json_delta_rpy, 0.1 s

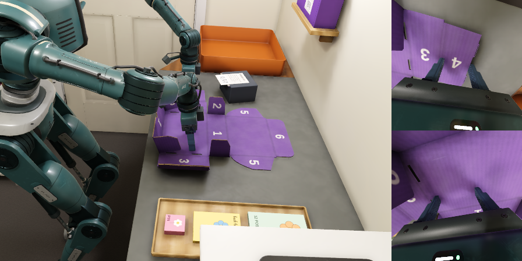R 478 -67 16, 15 -1 -99, 6 100 0, 82. L 469 213 25, 0 -5 -100, 4 100 -5, 58. Base. Camera 399 -955 738, 8 79 -61, 100 -5 7

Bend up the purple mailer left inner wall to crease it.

{"right": {"grip": 0.74}, "left": {"position": {"x": 0.2, "y": -3.4, "z": 7.6}, "rotation": {"roll": -0.2, "pitch": 0.0, "yaw": 0.1}, "grip": 0.51}}
